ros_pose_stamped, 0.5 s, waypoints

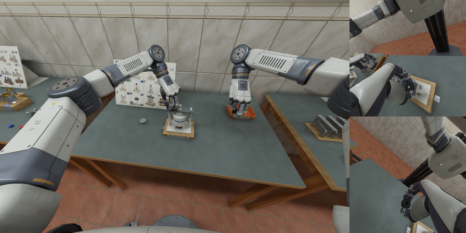R 528 -245 192, -1 -1 -100, -100 5 0, 22, tips 15 27 124, 24 63 125, 7 64 125, -10 43 56, -22 42 51. L 571 57 178, 0 0 -100, 72 69 -1, 20, tips 18 -28 125, 23 -62 125, 6 -64 125, -10 -42 56, -22 -41 51. Base. Head 3 45. Camera 131 4 541, 71 4 -70, 6 -100 0
right_pose: {position: {x: 0.5277, y: -0.2454, z: 0.1921}, orientation: {x: 0.689, y: -0.725, z: 0.000, w: 0.004}}
right_gripper: {position: 0.0218}
right_thumb: {thumb_x: 0.0153, thumb_y: 0.0266, thumb_z: 0.1244}
right_index: {index_x: 0.0237, index_y: 0.0634, index_z: 0.1252}
right_middle: {middle_x: 0.0066, middle_y: 0.0635, middle_z: 0.1252}
right_ring: {ring_x: -0.0099, ring_y: 0.0431, ring_z: 0.0559}
right_little: {little_x: -0.0220, little_y: 0.0421, little_z: 0.0508}
left_pose: {position: {x: 0.5709, y: 0.0570, z: 0.1776}, orientation: {x: -0.392, y: -0.920, z: 0.003, w: 0.001}}
left_gripper: {position: 0.0198}
left_thumb: {thumb_x: 0.0180, thumb_y: -0.0282, thumb_z: 0.1246}
left_index: {index_x: 0.0234, index_y: -0.0624, index_z: 0.1254}
left_middle: {middle_x: 0.0057, middle_y: -0.0636, middle_z: 0.1255}
left_ring: {ring_x: -0.0104, ring_y: -0.0424, ring_z: 0.0561}
left_little: {little_x: -0.0217, little_y: -0.0413, little_z: 0.0512}
base: {forward: 0.0000, left: 0.0000, turn_left: 0.000}
head: {pan: 0.056, tilt: 0.781}

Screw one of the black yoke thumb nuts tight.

right_pose: {position: {x: 0.5282, y: -0.2453, z: 0.1922}, orientation: {x: 0.689, y: -0.725, z: 0.000, w: 0.004}}
right_gripper: {position: 0.0070}
right_thumb: {thumb_x: 0.0152, thumb_y: 0.0347, thumb_z: 0.1225}
right_index: {index_x: 0.0231, index_y: 0.0593, index_z: 0.1239}
right_middle: {middle_x: 0.0058, middle_y: 0.0583, middle_z: 0.1235}
right_ring: {ring_x: -0.0100, ring_y: 0.0433, ring_z: 0.0558}
right_little: {little_x: -0.0217, little_y: 0.0421, little_z: 0.0507}
left_pose: {position: {x: 0.5716, y: 0.0562, z: 0.1772}, orientation: {x: -0.438, y: -0.899, z: 0.000, w: -0.002}}
left_gripper: {position: 0.0051}
left_thumb: {thumb_x: 0.0104, thumb_y: -0.0431, thumb_z: 0.1196}
left_index: {index_x: 0.0226, index_y: -0.0568, index_z: 0.1238}
left_middle: {middle_x: 0.0067, middle_y: -0.0566, middle_z: 0.1225}
left_ring: {ring_x: -0.0106, ring_y: -0.0424, ring_z: 0.0559}
left_little: {little_x: -0.0213, little_y: -0.0414, little_z: 0.0519}
base: {forward: 0.0000, left: -0.0001, turn_left: -0.001}
head: {pan: 0.038, tilt: 0.779}
